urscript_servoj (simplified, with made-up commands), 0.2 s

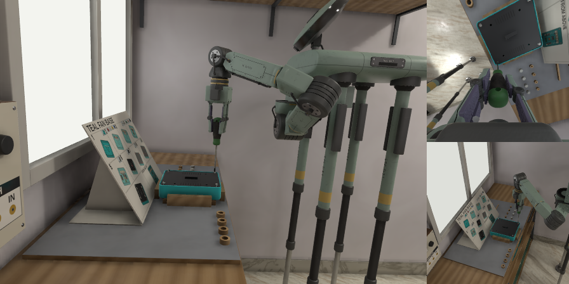R joints -90 108 58 121 57 105 73, 534 133 1004, 0 1 -100, 91 -41 0, 31. Torso joints 586. Base. Camera 600 1152 1144, -5 -98 -19, -100 4 6
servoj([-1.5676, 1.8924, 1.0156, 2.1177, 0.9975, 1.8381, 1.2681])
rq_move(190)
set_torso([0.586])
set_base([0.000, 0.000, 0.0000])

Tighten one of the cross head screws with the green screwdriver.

servoj([-1.5593, 1.8756, 1.0133, 2.1223, 1.0074, 1.8437, 1.7589])
rq_move(207)
set_base([0.000, 0.000, -0.0004])
